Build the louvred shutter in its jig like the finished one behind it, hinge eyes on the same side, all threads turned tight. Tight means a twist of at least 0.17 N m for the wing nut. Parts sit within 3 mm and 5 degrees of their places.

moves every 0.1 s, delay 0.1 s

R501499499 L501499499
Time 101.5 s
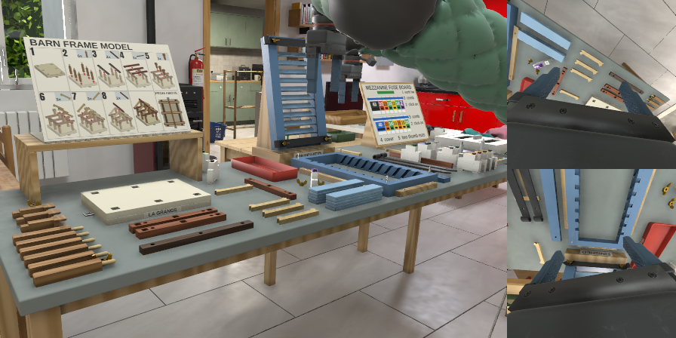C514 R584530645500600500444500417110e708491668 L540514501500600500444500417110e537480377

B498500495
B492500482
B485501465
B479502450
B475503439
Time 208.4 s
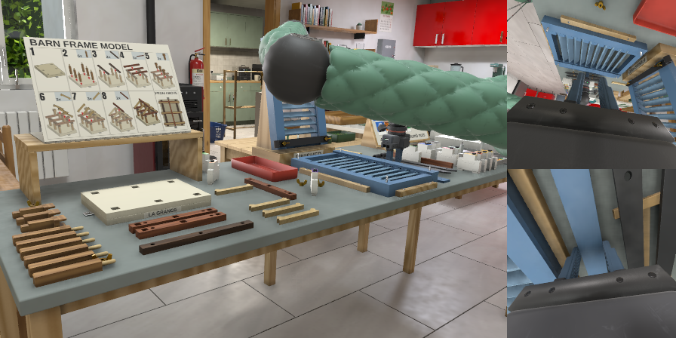C514 R632591647500600500580500561041e756507648 L551524580547581536439500579027e520500435

R500458498
R494451494
R479460484
R465479473e458491500
R456493467e447494499
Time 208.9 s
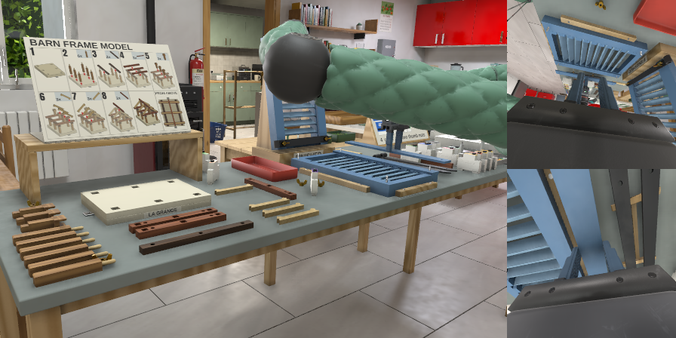C514 R626572642500600500580500560041e749499647 L551524580547581536439500579027e520500435

R453497465e444496497
R454499465
R456497466
R457498466
R456499466
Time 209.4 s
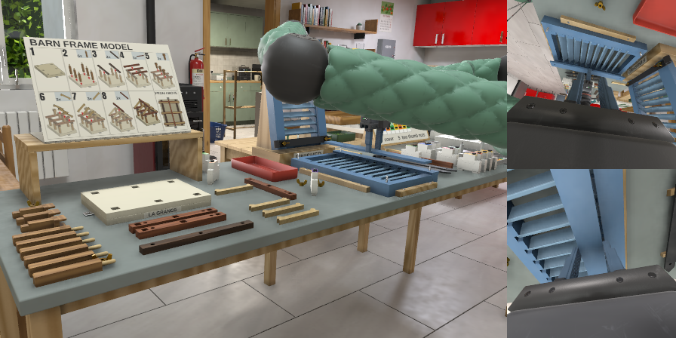C514 R601571624500600500580500560041e723496643 L551524580547581536439500579027e520500436

R455499465e444502487
R455498466
R455498466
R458500468
R471506477
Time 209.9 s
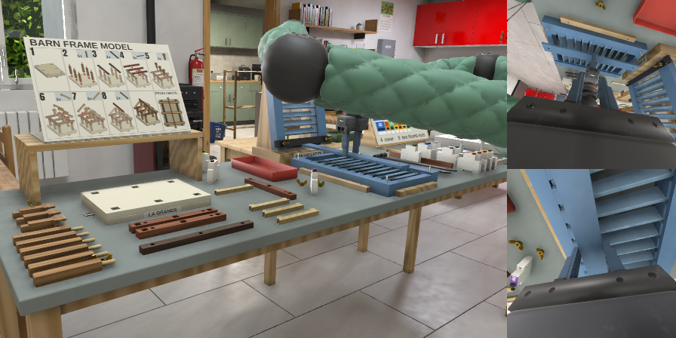C514 R580571607500600500580500561041e702496637 L551524580547581536439500579027e520500436

R485512487
R495510495
hold
hold
hold
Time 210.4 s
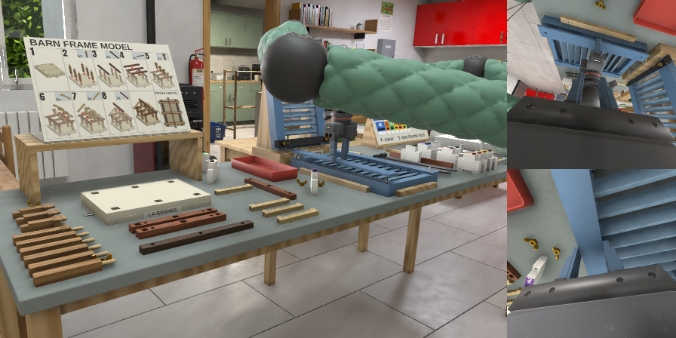C514 R571575600500600500580500561041e692499633 L551524581547581536439500579027e520499436

hold
hold
R502498501
hold
hold
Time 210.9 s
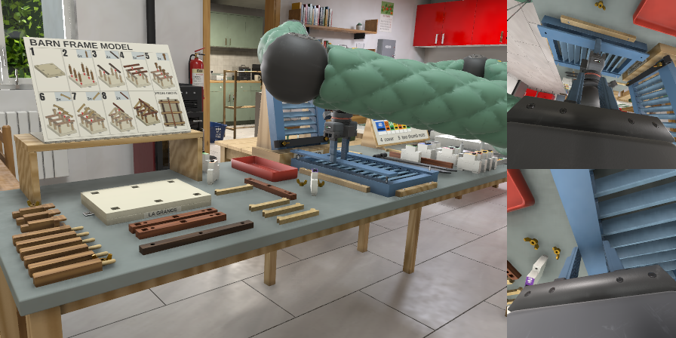C514 R571575600500600500580500561041e692499633 L551524580547581536439500579027e520499436

hold
hold
R502501499
R502504498
R501507499
R501508499
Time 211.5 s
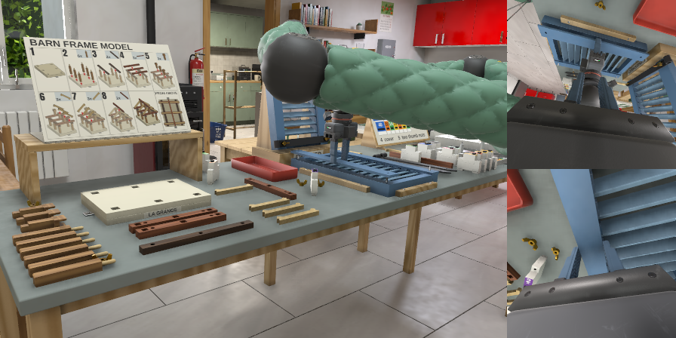C514 R571577600500600500580500561041e692500633 L551524580547581536439500579027e520499436

R501509500
R502508499
R502505500
hold
R501498500
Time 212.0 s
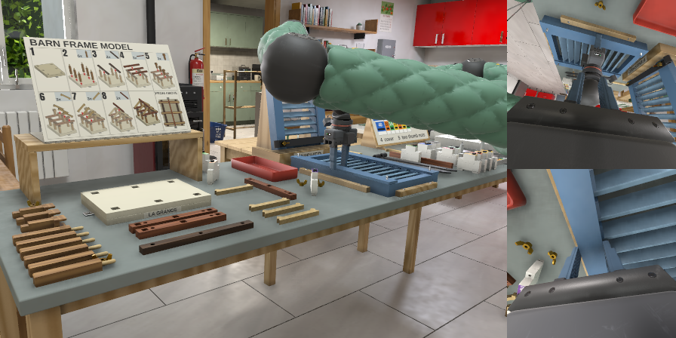C514 R571581600500600500580500561041e692502634 L551524580547581536439500579027e520499436

hold
R501498499500500500510
R501498499500500500509
hold
hold
R502497500
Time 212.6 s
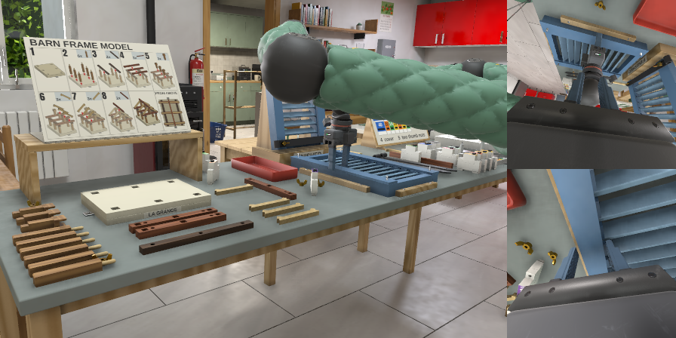C514 R571581600500600500580500561050e691502634 L551524580547581536439500579027e520499436

R502488500
R503476501
R510466506500499501500e507486500
R520464513500499500486
R533475522500499500500
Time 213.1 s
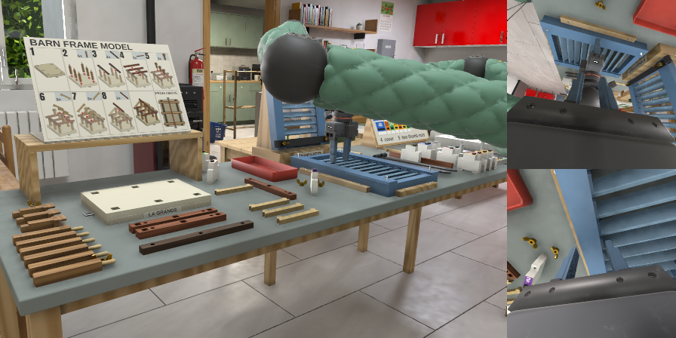C514 R573571602499600500579500561050e697495635 L551524580547581536439500579027e520500436

R542489528500498500500
R547498533
R546499532500498500500
R546499532500498500500
R546499531500498500500e540504509
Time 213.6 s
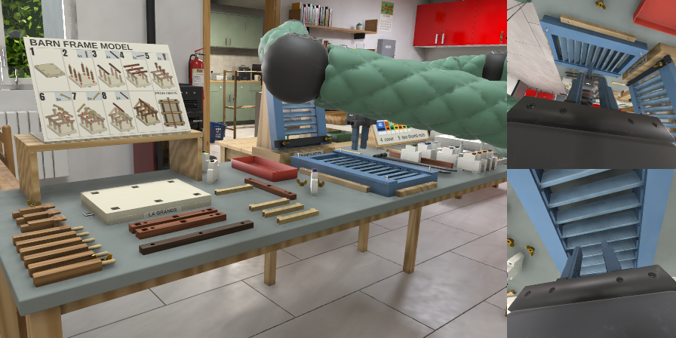C514 R595567618499600500577501564036e721495643 L551524581547581536439500579027e520500436

R547499532500498499500
R547498531
R547498532500498500500
R547498533500498500500
R546499531500498500500e539508502
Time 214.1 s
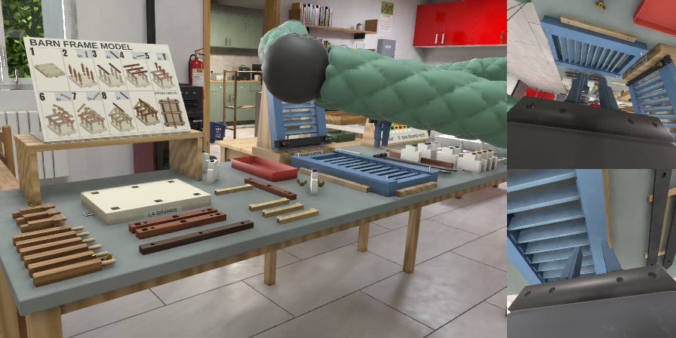C514 R619567635499600500575500566036e747497646 L551524580547581536439500579027e520500436

R546499531e538506500
R546499531500498500500e536508499
R545502530e535510498
R537515525500499499500e526513499
R528528519500499499500e515519501
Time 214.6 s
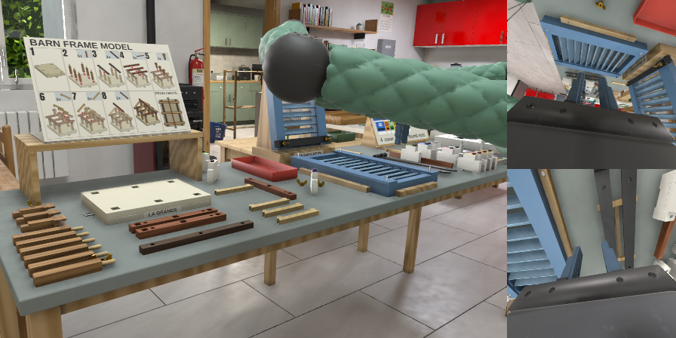C514 R642568652499600500573500568036e769500645 L551524580547581536439500579027e520500435

R515532510e505516502
R505525503
R501514499
hold
hold
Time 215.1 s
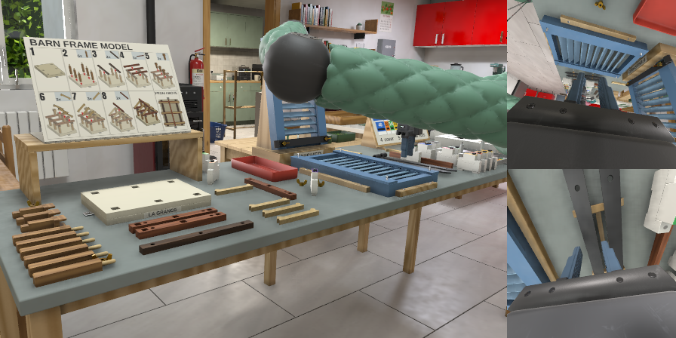C514 R647581656500600500572500569036e772505646 L551524581547581536439500579027e520500436

hold
R501507499
R500517499
R500521499
R501518499500500501500
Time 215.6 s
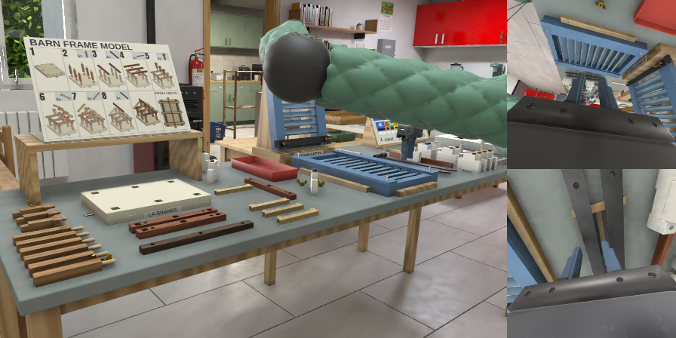C514 R647585656500600500572500569036e771508646 L551524580547581536439500579027e520500436

R501511499
R501503499500500500464
hold
hold
hold
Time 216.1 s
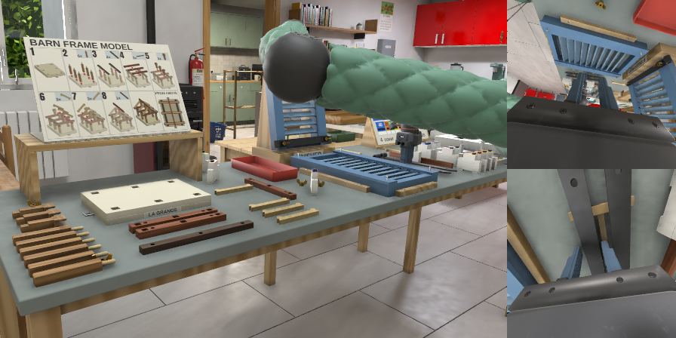C514 R647590655500600500572500569028e771509647 L551524580547581536439500579027e520500435

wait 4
R501497500
R501487500
R501474499
R500459495500498501500e497484498
R497451489500494501500
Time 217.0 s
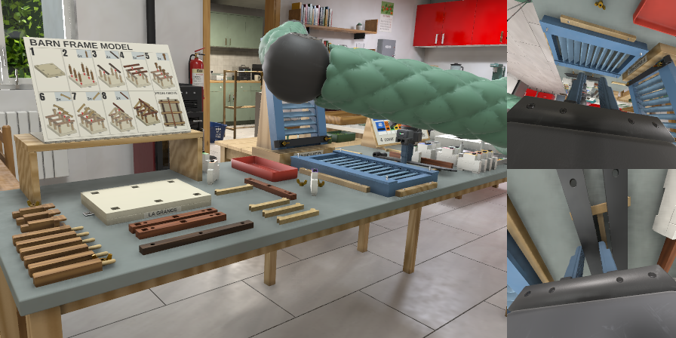C514 R647585656500600500572500569028e771507646 L551524581547581536439500579027e520500435

R491462474500486500500
R485480458500478500500
R482494449500474500500
R480497447500473500500e471498504
R481498447500473500500e470498504
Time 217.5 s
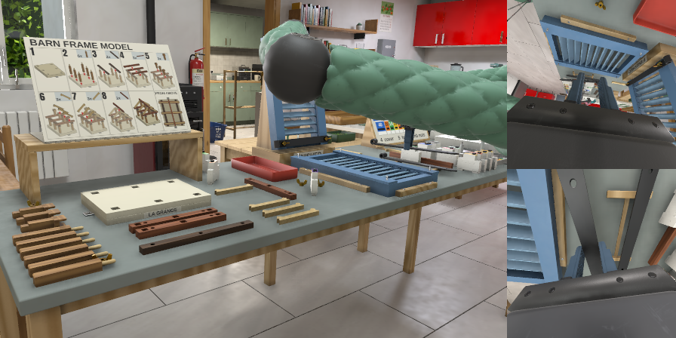C514 R640571637499600500545500589028e765500646 L551524580547581536439500579027e520500436

R482497448500473500500e467498503
R483498448500473500500e467501503
R482498448500472500500e463501502
R482498448500472500500e461500501
R481498448499473500500e459501500
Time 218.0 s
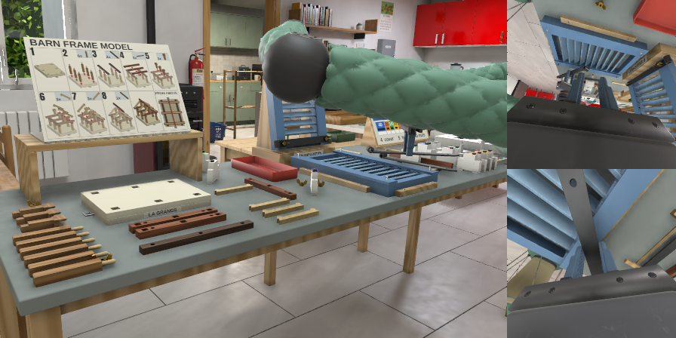C514 R630571609500600500495500600028e748498646 L551524580547581536439500579027e520500435

R481498448499473500500e458501499
R482498448500473501500e456502497
R483500449500474501500e456503496
R485502454500476500500e457506495
R490509470500484500500e470509497
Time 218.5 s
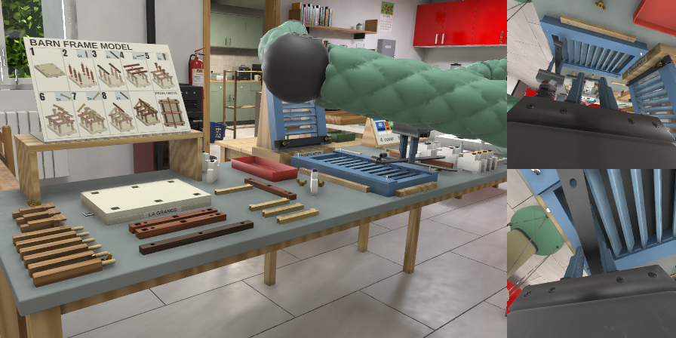C514 R621572582500600500448500586028e727498644 L551524580547581536439500579027e520500436

R496514484499492500500e482512499
R500511495
hold
hold
hold
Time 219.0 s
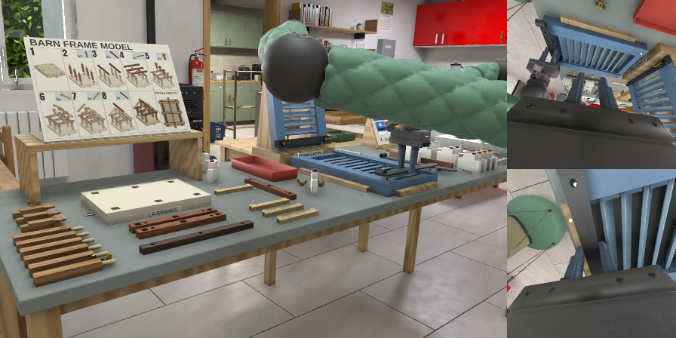C514 R619577576500600499439501579028e723500644 L551524581547581536439500579027e520500436

R501499500
R501502501
R501504501
R501504500
R502504499
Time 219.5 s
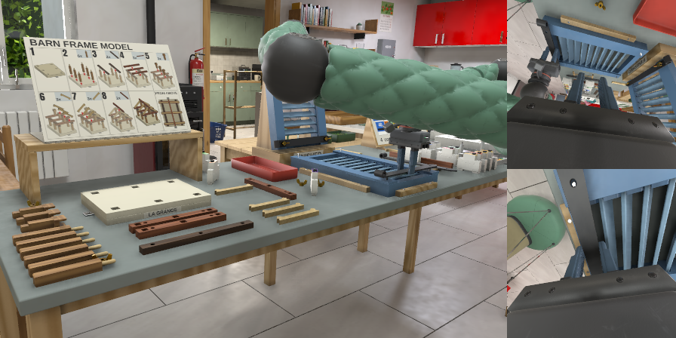C514 R618578576500600499439500579028e722502644 L551524580547581536439500579027e520500436

R502505499
hold
R501500500
hold
hold
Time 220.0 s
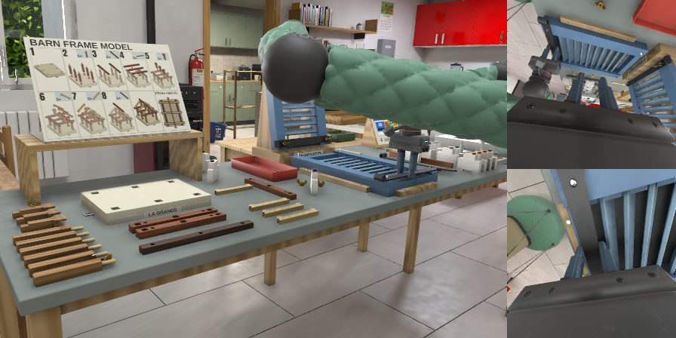C514 R619581576500600500439500579028e722503644 L551524580547581536439500579027e520500436

R501499500500500501510
R501499500500500501508
hold
hold
R502497499
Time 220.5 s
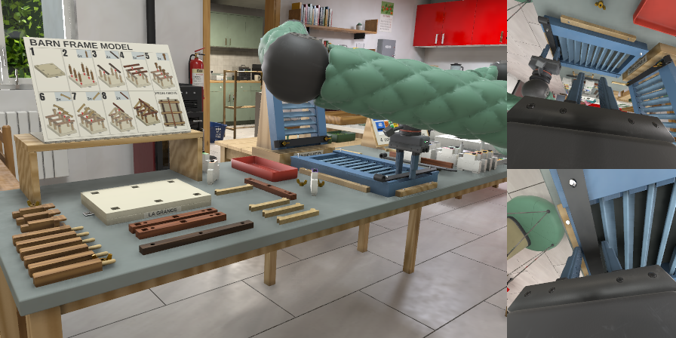C514 R618581576499600500439500579036e722503644 L551524580547581536439500579027e520500436

R502487499
R502476501500501500500
R506467511500505500500
R511466523500511500500e522483500
R518477537500518500500e534491503
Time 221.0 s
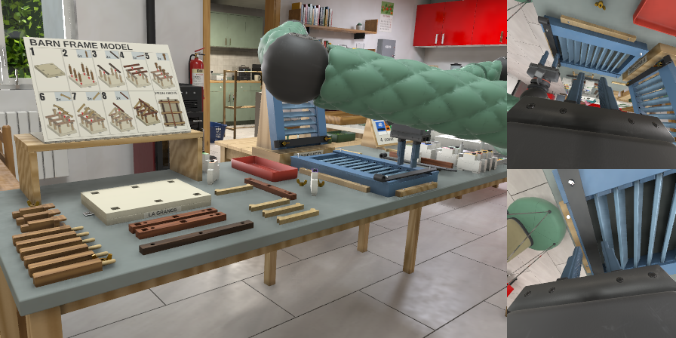C514 R620569580500600500446500584036e729497644 L551524580547581536439500579027e520500436

R522490547500523500500e539500504
R525499551500524500500
R524499552500524500500
R524498552501525500500
R524498550501524500500e533504500
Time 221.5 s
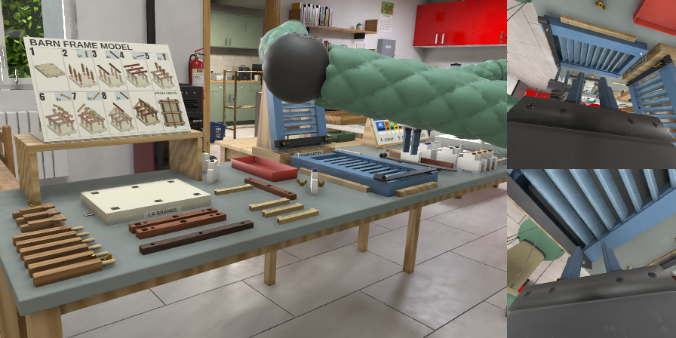C514 R630567604499600499482500598036e747497646 L551524580547581536439500579027e520500436

R524498549500524500500e531504499
R523498550500524500500e529506499
R524500552500525500500e526507498
R524500552500525500500e523507498
R524499551501524500500e521507498
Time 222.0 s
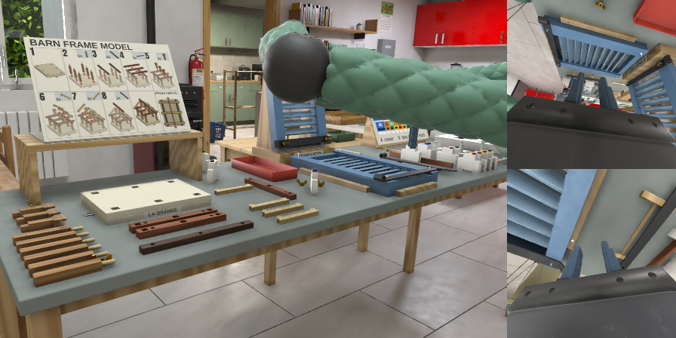C514 R643567635499600499531501595036e769499645 L551524580547581536439500579027e520500436

R524498550501524500500e517506498
R524499549500524500500e514506498
R523502549500524500500e513505498
R519514541501520500500
R514527530501515500500
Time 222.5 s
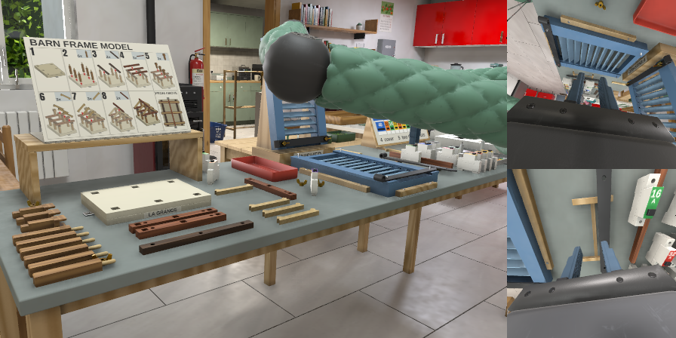C514 R654569660499600500567501574036e780502644 L551524580547581536439500579027e520500435

R508532516
R504527506500503500500
R501513500
hold
hold
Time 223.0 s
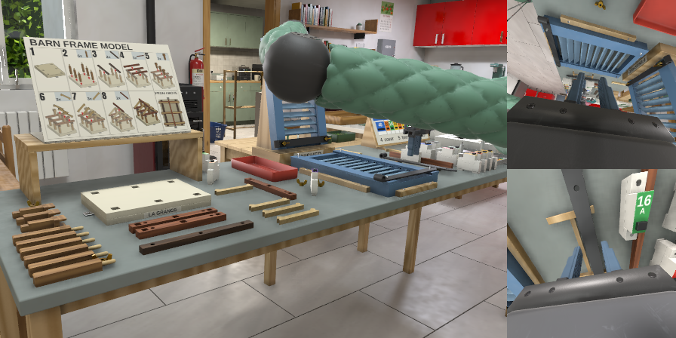C514 R656581665499600500573501569036e780507644 L551524581547581536439500579027e520500435

hold
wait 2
R500499499
hold
R500499499
hold
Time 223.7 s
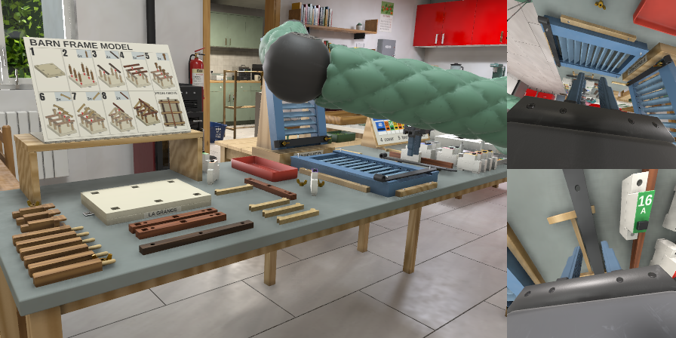C514 R656581665499600500573500569036e780507644 L551524580547581536439500579027e520500436

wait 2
R501507499
R501516499
R502520498500499499500
R502518498
R501510499e492502502
